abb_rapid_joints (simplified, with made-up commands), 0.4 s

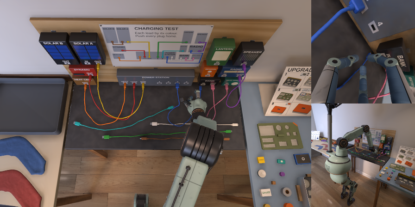R joints 17 51 102 -26 -37 74, 641 -147 807, 81 0 -59, 29 -87 40, 25, tips 0 -21 146, 18 11 146, -18 10 146. Torso joints 263. Base. Camera 178 31 1877, 35 2 -94, 9 -100 1
MoveAbsJ [16.9,50.6,101.8,-26.0,-36.7,73.8], v10, fine, tool0;
g_MoveTo 25.4;
Set_thumb [0.0,-20.7,146.4];
Set_index [18.1,10.6,146.2];
Set_middle [-17.7,10.2,146.2];
Set_torso [262.7];
Set_base [0.0,0.0,0.0];

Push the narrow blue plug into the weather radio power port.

MoveAbsJ [18.1,54.0,95.4,-26.0,-33.7,75.6], v100, fine, tool0;
g_MoveTo 25.6;
Set_thumb [0.0,-21.1,146.3];
Set_index [18.4,11.2,146.1];
Set_middle [-18.0,10.1,146.4];
